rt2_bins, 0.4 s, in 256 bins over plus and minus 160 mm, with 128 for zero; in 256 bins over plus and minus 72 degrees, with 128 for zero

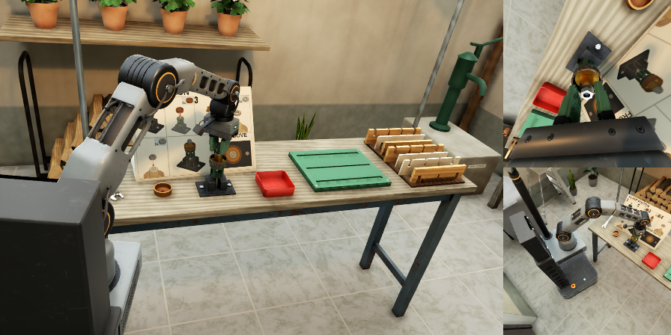R 527 -277 158, 0 -1 -100, 47 88 -1, 25. Base. Camera -586 -261 778, 85 -10 -52, -4 -99 12

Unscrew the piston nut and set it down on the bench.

0 128 128 128 128 128 43 186 128 128 128
